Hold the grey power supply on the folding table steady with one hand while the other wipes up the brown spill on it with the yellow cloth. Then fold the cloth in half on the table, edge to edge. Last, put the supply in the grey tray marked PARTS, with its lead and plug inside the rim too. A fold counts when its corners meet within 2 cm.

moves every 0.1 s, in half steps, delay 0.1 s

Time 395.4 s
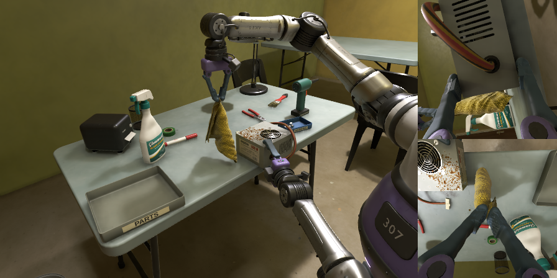C529 R504575454499600500408499461002e578534481 L542626447482501598500600499089e568629314

R515478509
R504492504
hold
hold
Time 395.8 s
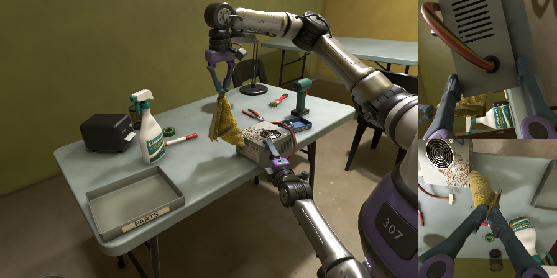C529 R507570456500600500411500455002e580534482 L542626447482501598500600499089e568628314

R500500498500498500500
hold
hold
hold
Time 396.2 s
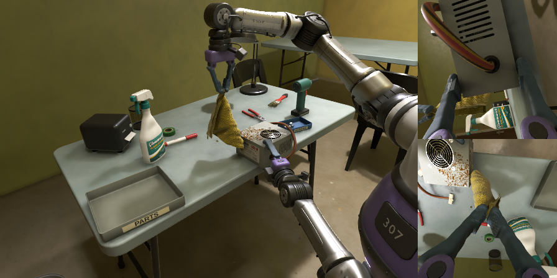C529 R507570455500600500411500454002e580534482 L542626447482501598500600499089e568629314

hold
hold
hold
hold
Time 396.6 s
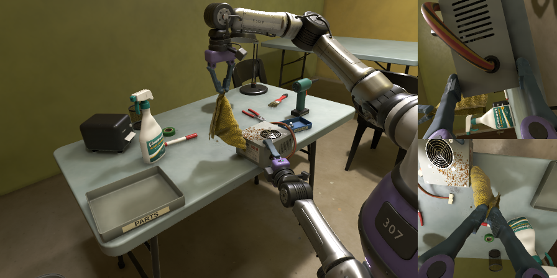C529 R507570455500600500411500454002e580534482 L542626447482501598500600499089e568629314

hold
hold
hold
hold
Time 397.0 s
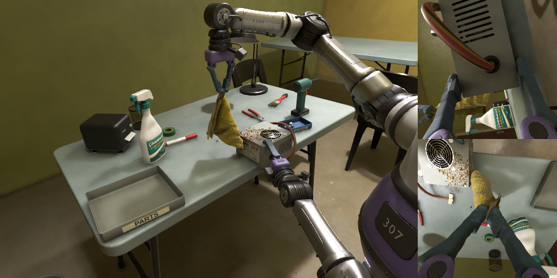C529 R507570455500600500411500454002e580534482 L542626447482501598500600499089e568629314

hold
hold
hold
hold
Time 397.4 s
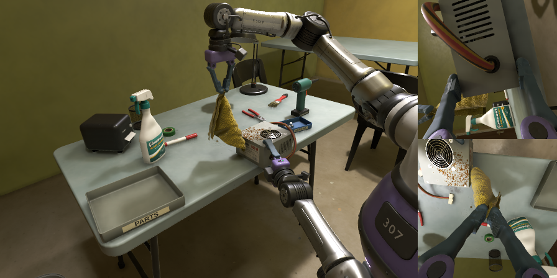C529 R507570455500600500411500454002e580534482 L542626447482501598500600499089e568629314

hold
hold
hold
hold
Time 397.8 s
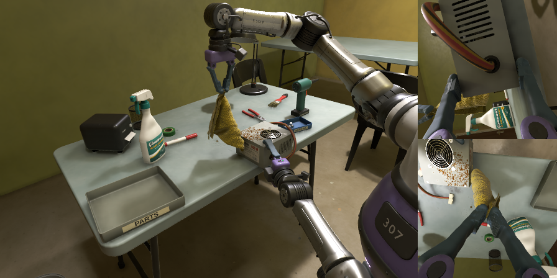C529 R507570455500600500411500454002e580534482 L542626447482501598500600499089e568629314

hold
hold
R506526503502498502500
R513552507506496503500
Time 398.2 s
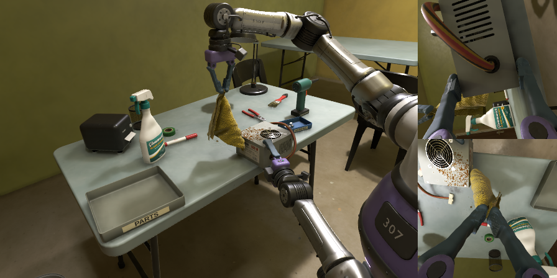C529 R507571455500600500411500454002e580534482 L542626447482501598500600499089e568629314

R519572510509494505500
R521582508509492505500
R523588510509492505500
R521588510509492505500e517544532
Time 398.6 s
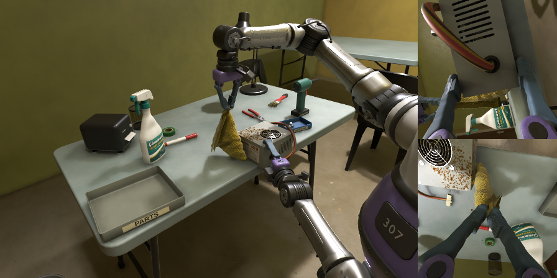C529 R511587457496600506414500449002e584539488 L542626447482501598500600499089e568629314

R521580508507492505500e515542529
R521570510506494503500e514536523
R523552512
R522538514
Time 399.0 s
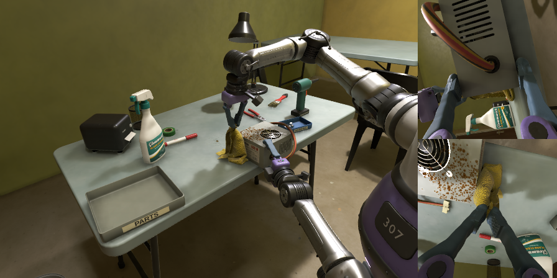C529 R516604460492599512416500445002e588548495 L542626447482501598500600499089e568628314

R524530516
R526528516
R526524517
R528518521
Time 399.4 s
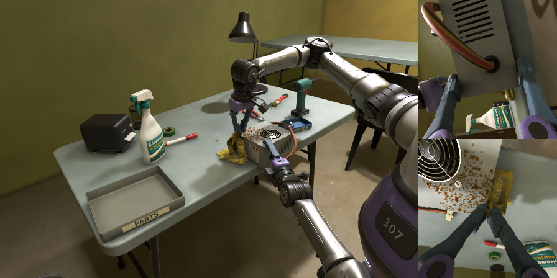C529 R521611463492599511416500445002e593555499 L542626447482501598500600499089e568628314

R532510523
R535504525
R533500525
R533500525
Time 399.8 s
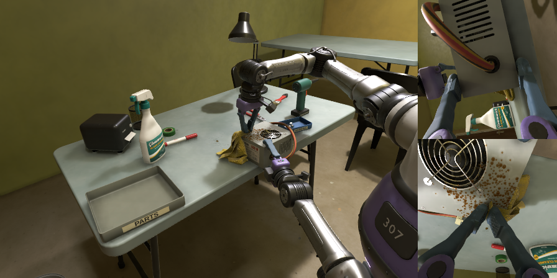C529 R528613468492599511416499445002e600564503 L542626447482501598500600499089e568628314

R535500525
R535500525
R533500525
R533500525
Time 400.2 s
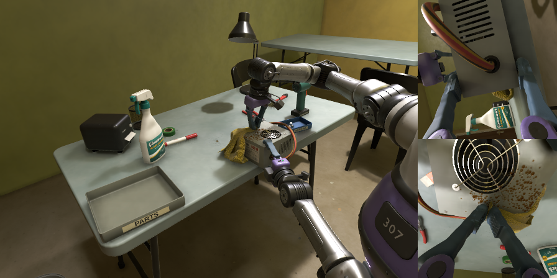C529 R536613474492599511416499445002e607578505 L542626447482501598500600499089e568628314

R533502525
R530502523
R518500514
R506500503
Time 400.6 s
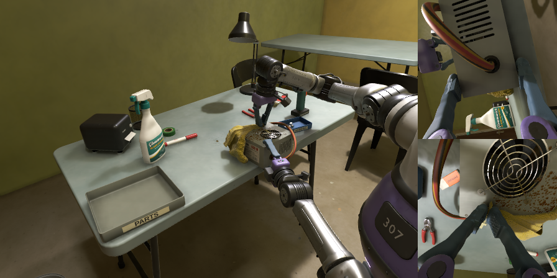C529 R543613479492599511416499445002e612592505 L542626447482501598500600499089e568628314

hold
hold
hold
hold
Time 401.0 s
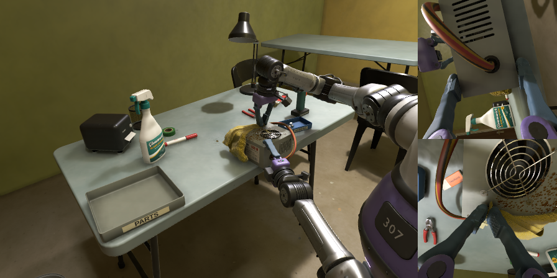C529 R543613479492599511416500445002e612593504 L542626447482501598500600499089e568628314

R500500484506500503500
R501500470511500507500
R502500462511500509500
R502500460509500507500
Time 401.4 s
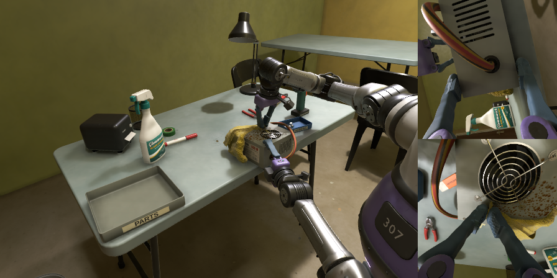C529 R543613474489598517416500445002e611591505 L542626447482501598500600499089e568628314

R504500457
R504502455
R502502458
R498502460
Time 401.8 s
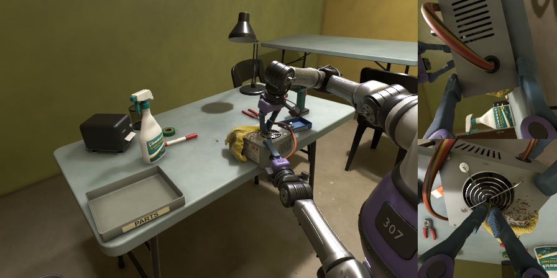C529 R544613466487597520416500445002e609583505 L542626447482501598500600499089e568628314

R486502463
R475502468500498500500
R467502471e466430485
R465502475e466444483
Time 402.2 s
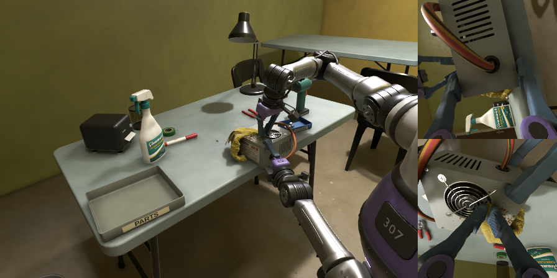C529 R540613457487597521416501445002e603568504 L542626447482501598500600499089e568628314

R462502484e470458485
R464498498
R479500514
R501500526
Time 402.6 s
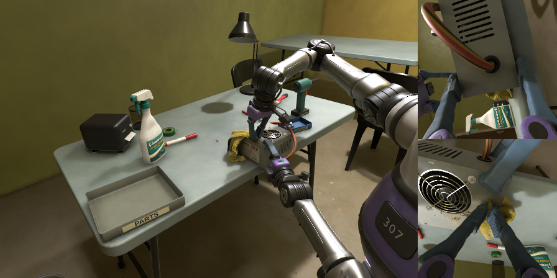C529 R532613455487597520417500445002e596557501 L542626447482501598500600499089e568628314

R519498530
R531500527
R535502525
R535502527
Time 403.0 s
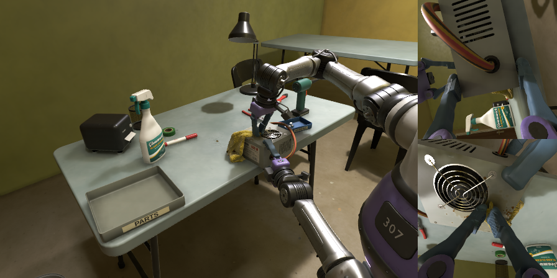C529 R537613461486597520417499445002e602567504 L542626447482501598500600499089e568628314

R535502527
R533502525
R522504516
hold
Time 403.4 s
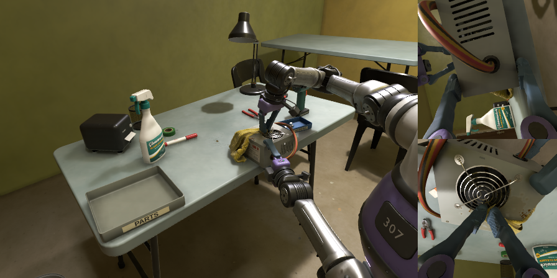C529 R544613466486597520417499445002e609583505 L542626447483501598500600499089e568628314

hold
hold
hold
R506504481498500496500
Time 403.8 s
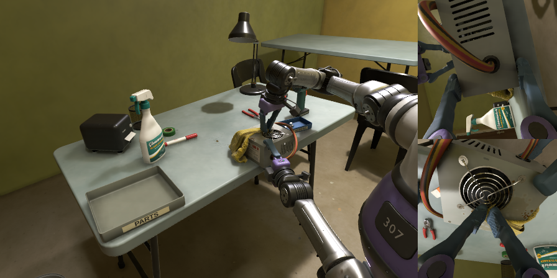C529 R544613466486597520417499445002e609584505 L542626447483501598500600499089e569628314

R509506465495498494500
R509506469494498497500
R509506487494498497500
R506504516
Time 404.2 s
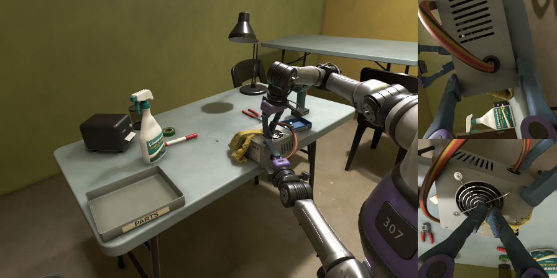C529 R546613461488598517417499444002e608580505 L542626447482501598500600499089e568628314

R504504538
R503504548
R503504552e519540494
R503504552e526526497
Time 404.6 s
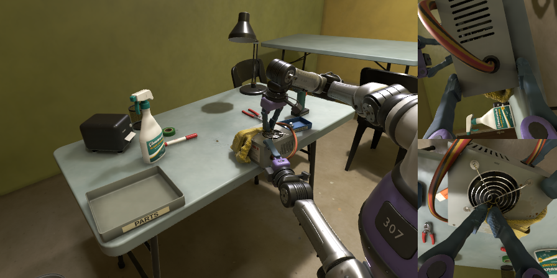C529 R547613469488598515417499444002e611590505 L542626447482501598500600499089e569628314

R503504548e526510499
R489502527e508484503
R474500501e484462504
R464500482
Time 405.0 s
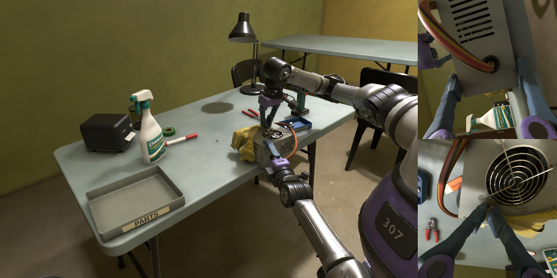C529 R545613476489598516417500444002e615592505 L542626447482501598500600499089e568629314

R461500472
R461500468
R461500468
R463500468
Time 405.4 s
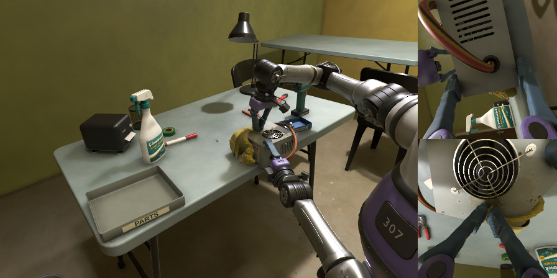C529 R537613470489598516417500444002e608580505 L542626447482501598500600499088e568628314

R464500465
R462500466
R466500465
R484500463
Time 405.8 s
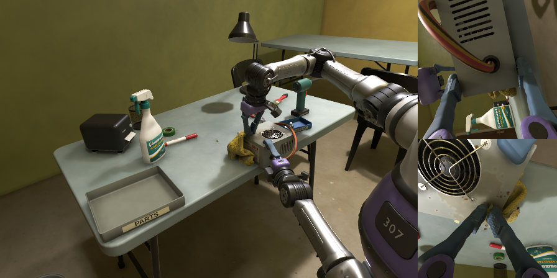C529 R529614463489598516417500444002e599565503 L542626447482501598500600499088e568628314

R506500459
R520500458
R524500463
R521498490
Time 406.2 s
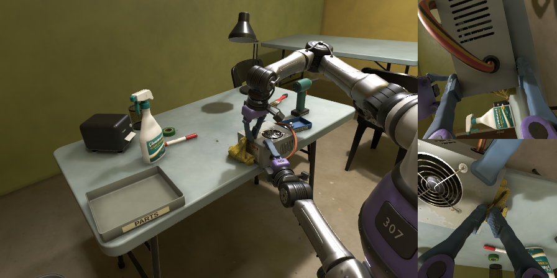C529 R530614455489598516417500444002e595559500 L542626447482501598500600499088e568628314

R514498519
R495502535
R474502537
R463500536
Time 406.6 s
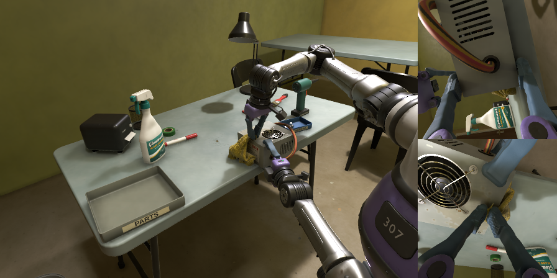C529 R531613458489598515417499444002e598562502 L542626447482501598500600499088e568628314

R463500534
R465500534
R471500535
R493500535
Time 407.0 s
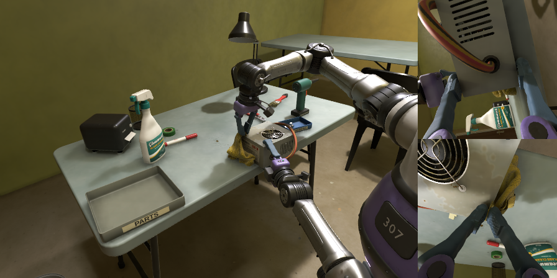C529 R523613465489598516417500444002e596560501 L542626447482501598500600499088e568628314

R519500532
R533500531
R539502528
R541502528
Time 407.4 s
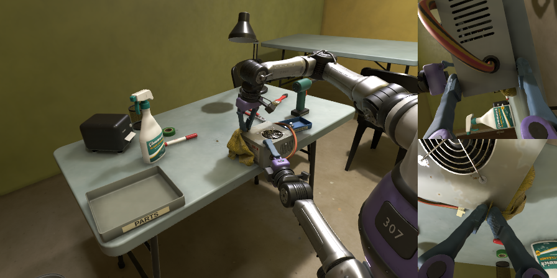C529 R527613473488598515417499444002e601568504 L542626447482501598500600499088e568628314

R541500530
R539500530
R539500528e530554499
R539500528
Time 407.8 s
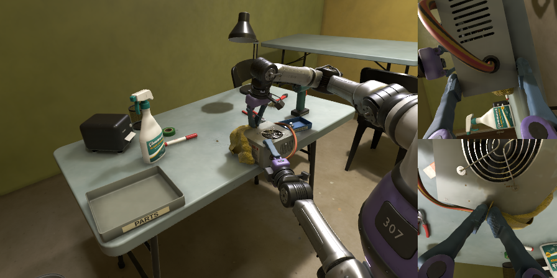C529 R536613479488598515417499444002e609583505 L542626447482501598500600499088e568628314

R537500526
R522500516
hold
hold
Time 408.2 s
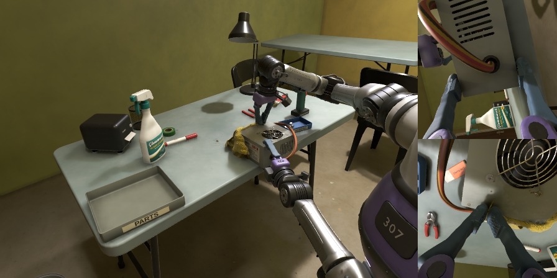C529 R543613483489598516417499444002e615593505 L542626447482501598500600499088e568628314

hold
hold
hold
hold
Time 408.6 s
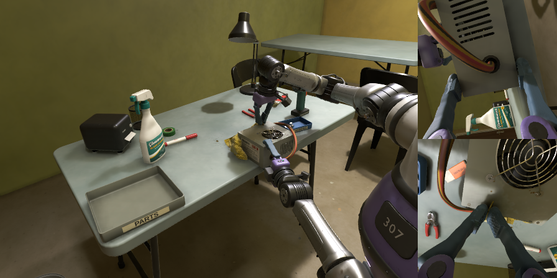C529 R543613483489598516417500444002e615593505 L542626447482501598500600499088e568628314

hold
R500500498
R498500482
R496502464
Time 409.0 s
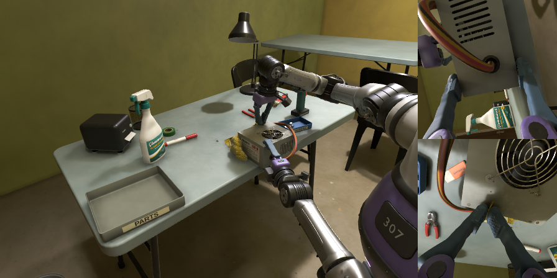C529 R542613483489598516417500444002e615593505 L542626447482501598500600499088e568628314

R486502459
R474502462
R467500467
R463500470
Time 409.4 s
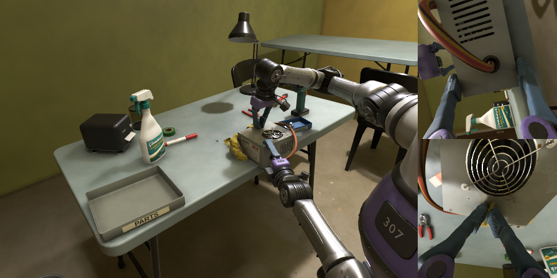C529 R538614474489598516417500444002e611585505 L542626447482501598500600499088e568628314

R461500470
R463500468
R480502462
R498500456e479472492
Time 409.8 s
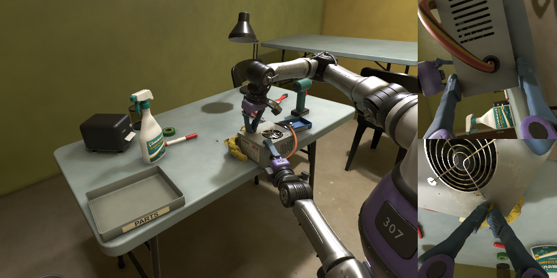C529 R531614467489598516417500444002e603570504 L542626447482501598500600499088e568628314

R510500455e485480493
R516500456e485480491
R527500467
R538500482
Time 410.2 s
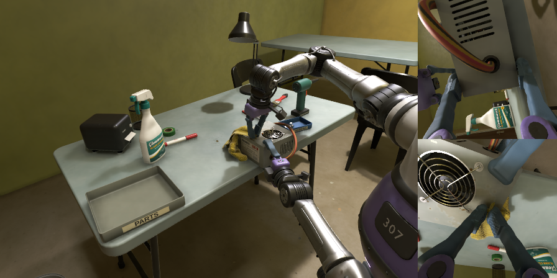C529 R533614458489598516417500444002e599564502 L542626447482501598500600499088e568629314

R538498500
R529498513
R513500529500500498500
R504504544
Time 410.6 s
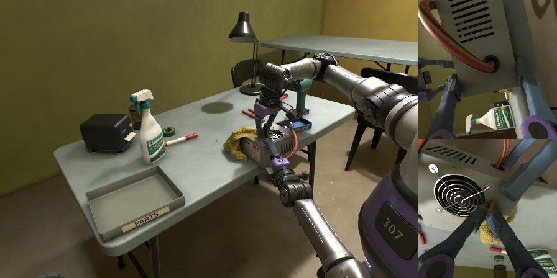C529 R540613458488598515417499444002e603570504 L542626447483501598500600499088e568628314

R503504550
R511504549
R521504544
R524504534
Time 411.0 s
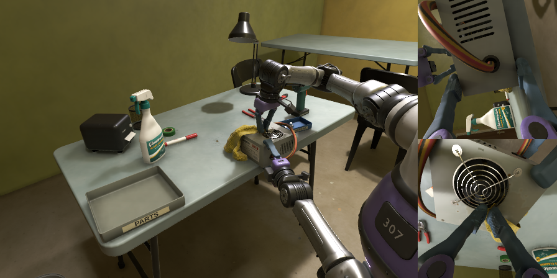C529 R542613468489598515417499444002e609581505 L542626447482500598500600500088e568628314

R498506516
R468506501
R453506497
R458506498
